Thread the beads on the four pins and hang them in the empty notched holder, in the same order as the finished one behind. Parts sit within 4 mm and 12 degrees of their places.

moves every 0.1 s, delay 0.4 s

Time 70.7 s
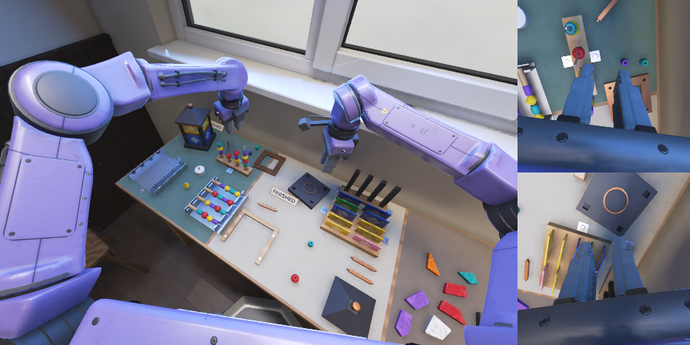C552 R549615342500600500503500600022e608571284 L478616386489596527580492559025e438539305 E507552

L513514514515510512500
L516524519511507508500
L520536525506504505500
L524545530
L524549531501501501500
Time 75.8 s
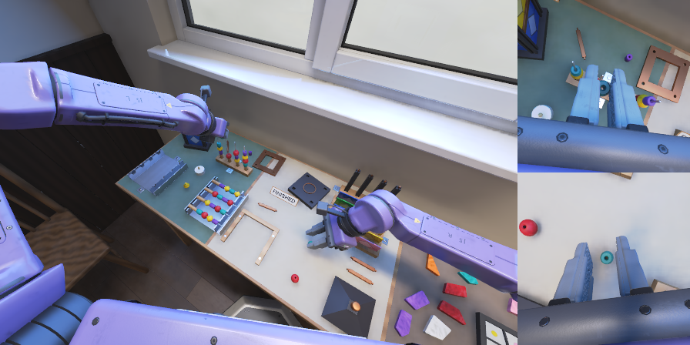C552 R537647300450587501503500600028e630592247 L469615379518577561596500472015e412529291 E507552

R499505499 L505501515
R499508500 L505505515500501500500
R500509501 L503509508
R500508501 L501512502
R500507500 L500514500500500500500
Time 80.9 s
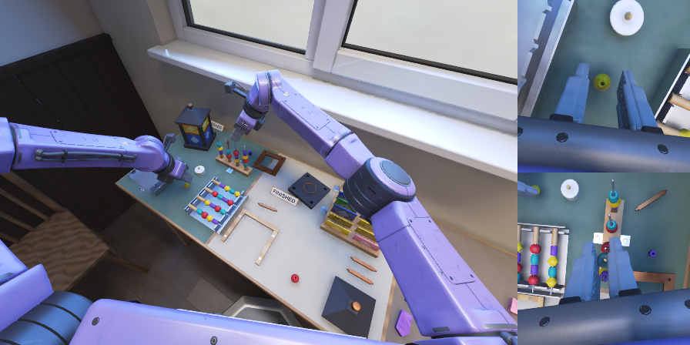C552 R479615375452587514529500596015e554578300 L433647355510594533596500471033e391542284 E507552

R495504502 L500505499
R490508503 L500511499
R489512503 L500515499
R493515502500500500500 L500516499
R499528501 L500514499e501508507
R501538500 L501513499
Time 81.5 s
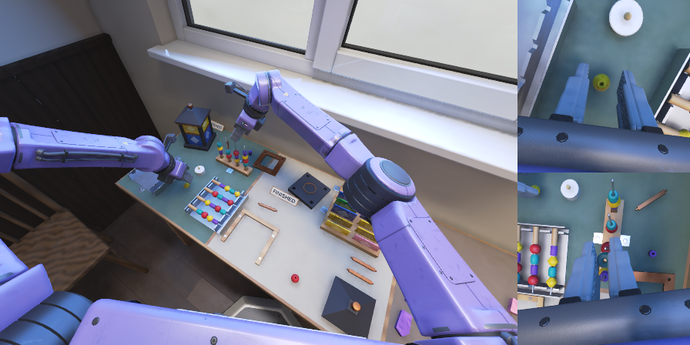C552 R478616376452587514528500596015e551578299 L433648355510594533596500471033e392542285 E507552

R501533500 L501508500
R500518500
hold
R500500499500500500510 L500500499500499500467
hold
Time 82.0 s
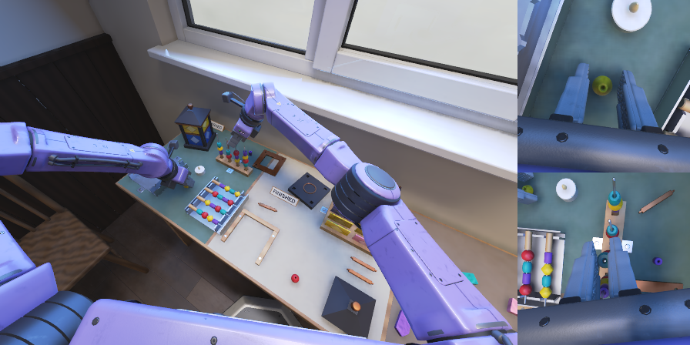C552 R476627377452587514528500596015e549583298 L433655355510594533596500471033e393545289 E507552

hold
L500500500
R500496500 L500497500
R500481500 L501482502
R501463502500501501500 L504465505
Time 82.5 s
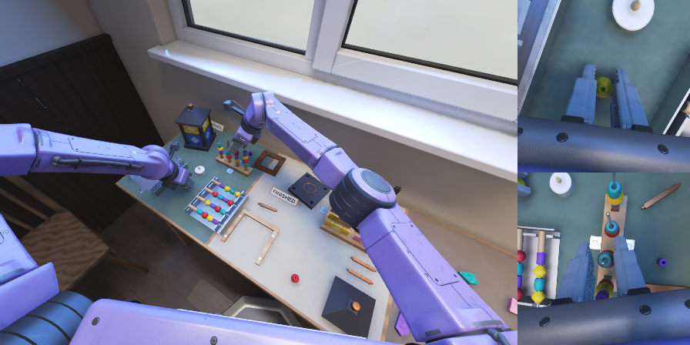C552 R476630376452587514529500596025e549584298 L433656355510594533596500472020e393545289 E507552

R505451508502506503500 L513454514
R511454515503512505500 L523454523
R516484523505516507500e521508502 L530459532
R519518529505518508497 L534463537
R518544529505519509500 L535465538
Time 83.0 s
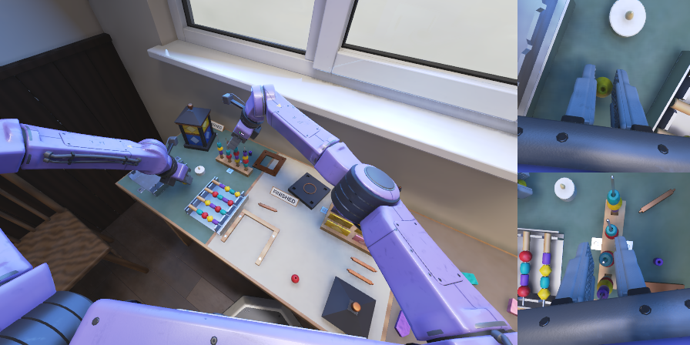C552 R477620377451586515530500595025e550579299 L435646357510594533596500472020e393541285 E507552

R517552527505520509500 L535465538
R516554524506520508500 L535465537
R515554521506519508500 L534465536
R512550517505516507500 L531469533
R508543512503512506500 L526474528
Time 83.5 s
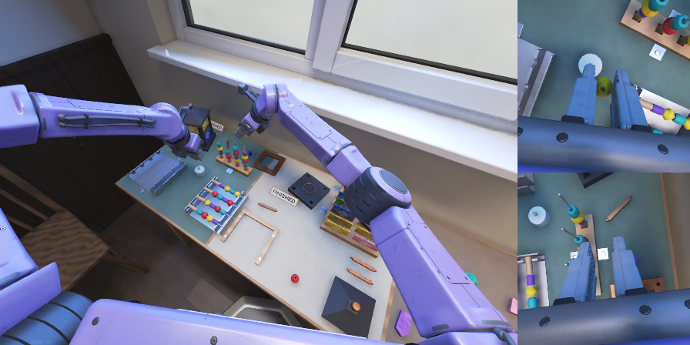C552 R483623387449579532552499585022e556584299 L447631370509594532596500472020e400538290 E507552

R503528506502507503500 L516484518
hold
R500503500 L501498501
hold
hold
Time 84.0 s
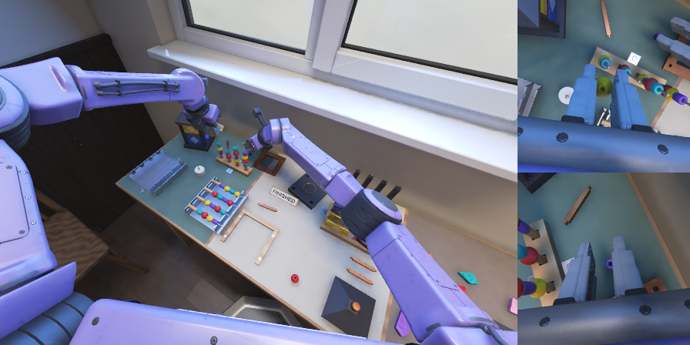C552 R488645395451571550572501570022e558600295 L461617385509594532596500472020e415538299 E507552

R500506500 L502504505
R500511500 L503508509
R500516500 L503512508
R501516501500501500500 L501516505
R500515501 L500528501
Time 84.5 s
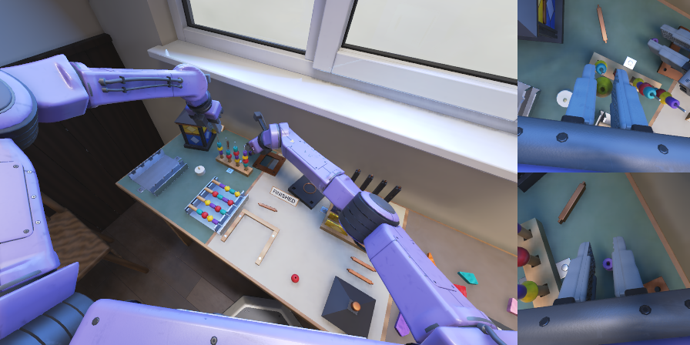C552 R489647396451571551572500569022e558600295 L461616386510594533596500472020e416538300 E507552

R500512500 L500539499
R500508500 L500533499
R500504500 L500518500
hold
R500500499500500500478 L500499499500500500510
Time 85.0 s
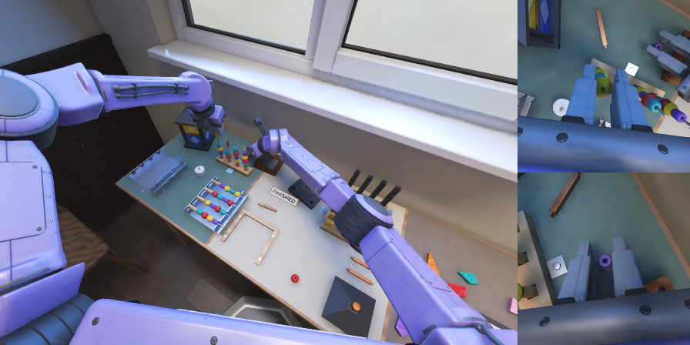C552 R489653396452571551573500568022e555602295 L462626389509594533596500472020e418542303 E507552

R500499499
hold
hold
L500497500
R500496500 L500480500e494496496
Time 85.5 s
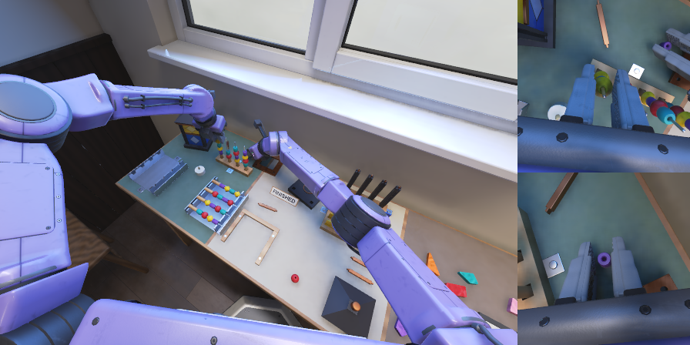C552 R489654396452571552573500568013e554602294 L462630389510594533596500472030e419544304 E507552

R500492500 L501463497500501499500e492488491
R500488500 L510460484501506499500e487482485
R500487499 L520471467501512498500
R501486499 L528490452501517498500
R501486500500499500500 L532503446501519498503
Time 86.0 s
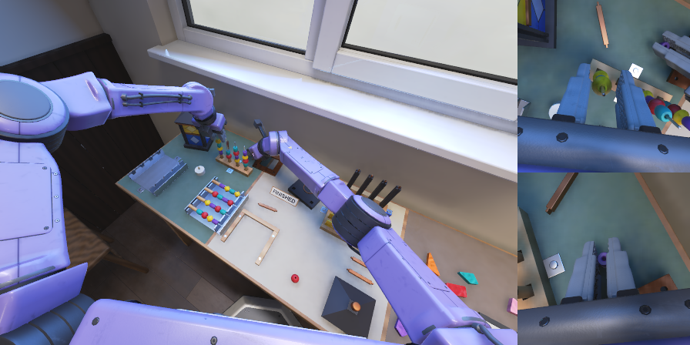C552 R489653396452571551573500568013e555602294 L462625388510594533596500471030e417543303 E507552

R499485500500498500500 L533512444501519498500
R498485499 L534514443501519498500
R498485498500498500500 L534514443501519498500
R499485497500497500500 L534514442501519498500
R498484497 L533514442501519497500
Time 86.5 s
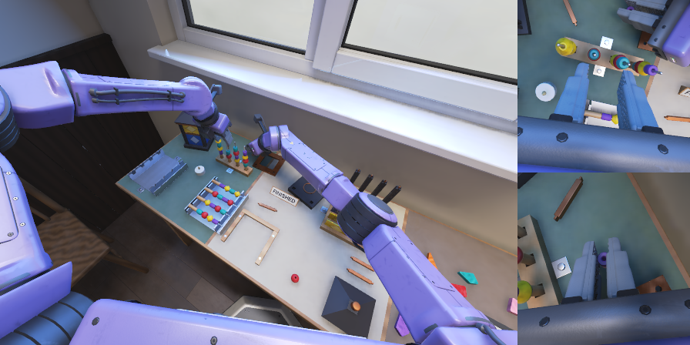C552 R489647396451571551572500569013e557600295 L473620370520593531587498451033e411535296 E507552

R497484497500497500500 L533514442501519497500
R496485497500497500500 L533513442501519497500e505497500
R496485497500497500500 L533513442501519498500e510497503
R497485497500497500500 L533514442501519498500
R497484496500497500500 L533514442501519498500
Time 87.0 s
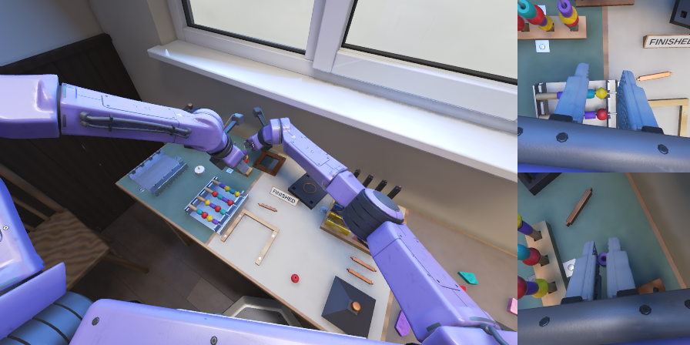C552 R488640395449571549570500572013e559598296 L488626345531591526569497428033e410532293 E507552

R497485496 L533514442501519497500
R496485496500497500500 L532513442501518497500
R496485496 L532513442501518497500e531498508
R495484496500497501500 L532513442501519498500e531504512
R494480494500496501500 L532514442501519498500e529512516
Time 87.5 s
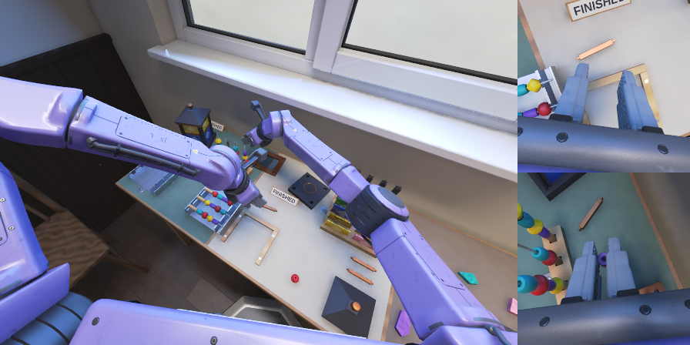C552 R486635393447571547567500575013e561596297 L502631322539590519548498412033e415530294 E507552

R491475492500495500500 L532514443501519497500e530518519
R484468484500493500500 L532514443501518497500e532523520
R476464476500491500500e500490502 L531515445501518497500e534527520
R470471471500491500500 L525520455501515498500
R471480472500492500500 L517523469501512498500
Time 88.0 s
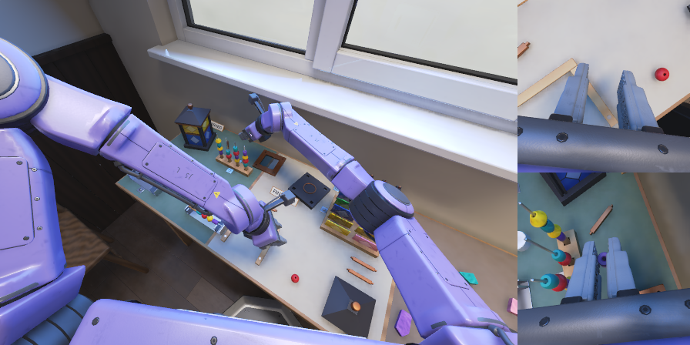C552 R484627391445570545563500578013e562593298 L516637297546588509522498402033e429530298 E507552

R480492481 L509518485
R490497490
R497500497500499500500 L501502499
hold
hold
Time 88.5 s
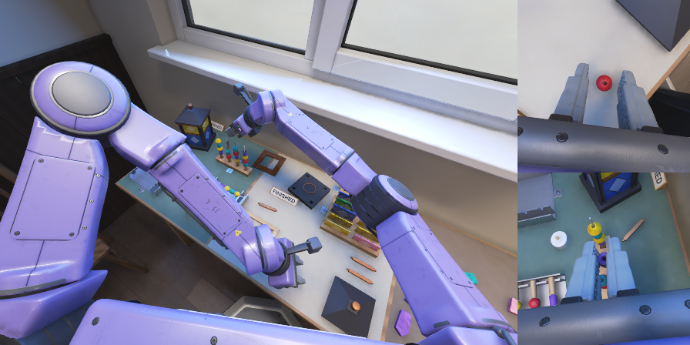C552 R473615380440571538553500585013e562590299 L527646276550587499498500400033e444543307 E507552

R492500506 L500504500
R485501510 L500508500
R485504509 L500511500
R492508505 L499511500
R499511501 L500511500
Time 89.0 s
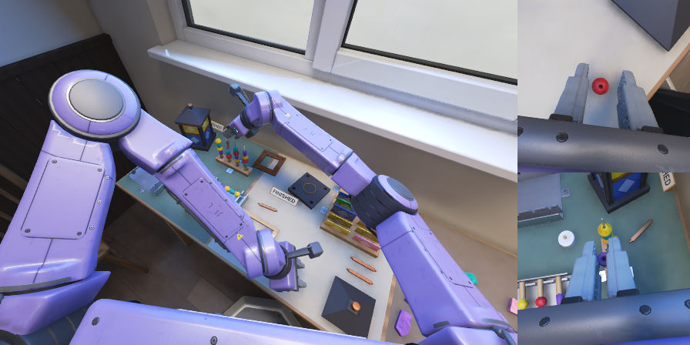C552 R472615380440571537552500585013e561590299 L528647276550587499497500400033e444545308 E507552

R501514500 L501511499
R501526500 L501512500
R500536500 L500512500
R500531500
R500517500 L500504500
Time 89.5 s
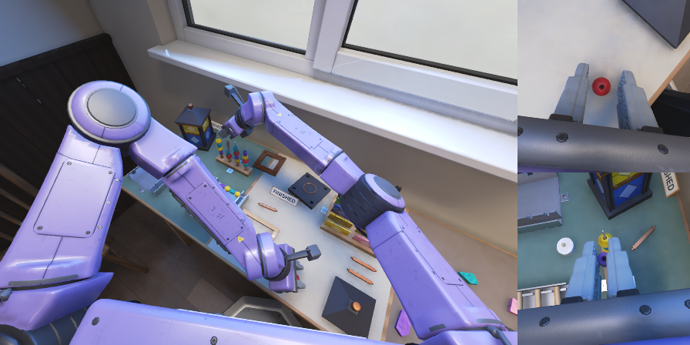C552 R468618382440571537552500585013e555589298 L528652276550587499497500400033e445550310 E507552

hold
R500500499500500500510 L500500499500500500467
R500499499500500500509
hold
R500500500
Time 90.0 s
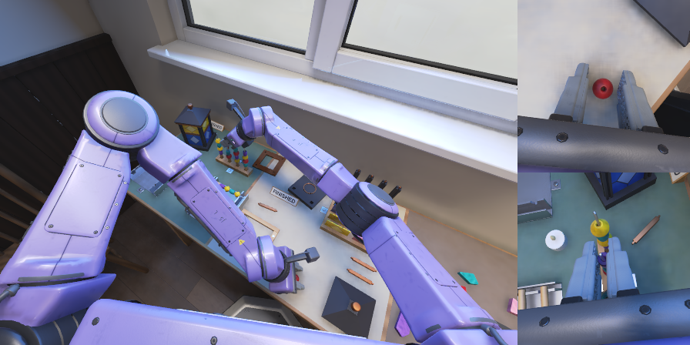C552 R468628382440571537552500585013e555594297 L528655276550587499497500400033e446553311 E507552

R500497500 L500497501
R500485500 L498481504500498500500
R501470499 L494464511500495500500e484462486
R510463495498500497500 L485459527501491500500e471455481
R520465489496500494500 L477466542500487500500e461460480
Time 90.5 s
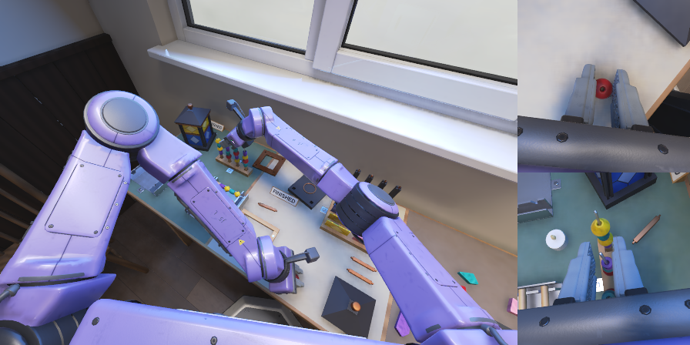C552 R468628382440571537552500585022e555594297 L528655276550587498497500400021e446553311 E507552

R533477483494500490500 L471476555500484500500e458468480
R542489479493500489538 L469481560500483500500e462472479
R549498476492500488500 L468483561500483501500e468475477
R551500475492500488500 L468484561500483501500e474476476
R551501474492500488500 L468484561500483501500e479479477
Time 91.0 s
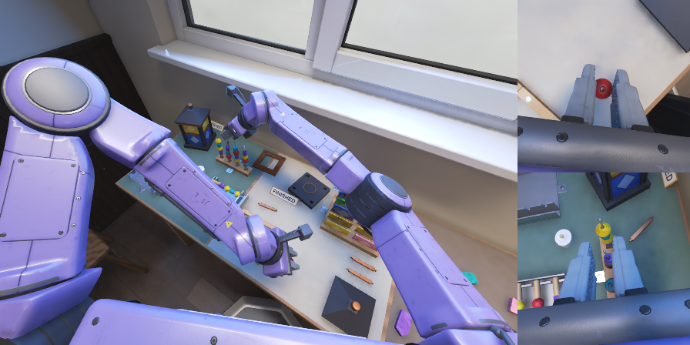C552 R474615379444575535553500585022e561587299 L521641289550586506512500401021e433537304 E507552

R550501475492499488500 L467484562501483500500e480485481
R550502474491499488500 L467483562501482500500e476494487
R550502475491500488500 L467484562500482500500e472503492
R550502474492500488500 L466484561500483501500e472509495
R551501475492500488500 L466484561500483501500e475511496
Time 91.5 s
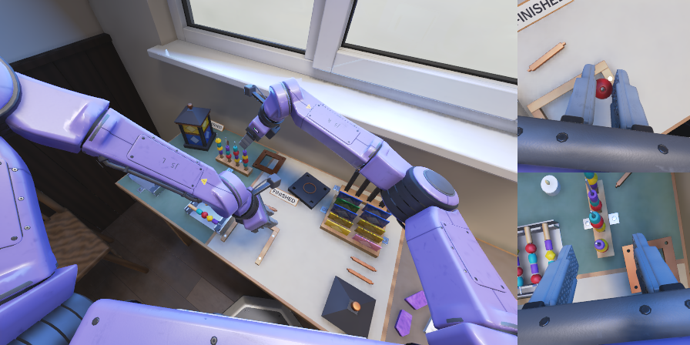C552 R495614369459587526553499585060e578582298 L506633316547586518537500407021e421528294 E507552

R551501474492499488500 L466483560500483501500
R551500474492500488500 L467484560500483500500
R551501474492500488500 L467484560500483500500
R550500474492500488500e525487485 L467484560501483501500
R550500475492500488500e523488485 L466483560501483501500
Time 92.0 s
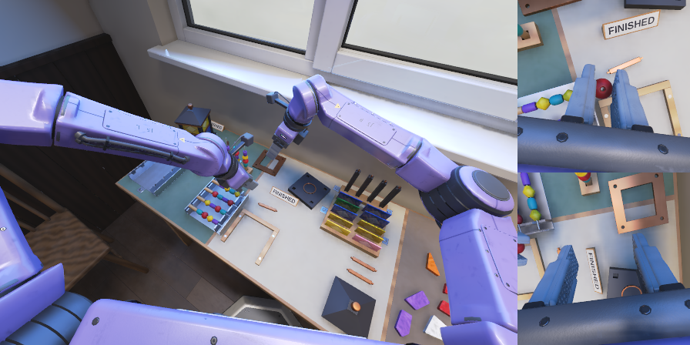C552 R518615358475595516553500585060e593576293 L492626342541586530560499420021e409531291 E507552

R548500475492500488500 L467483559501483501500
R543500479493500490500 L470485553500484500500
R535500482494500491500 L476487544500487500500
R522500489 L485492528501492500500
R511500494497500497500
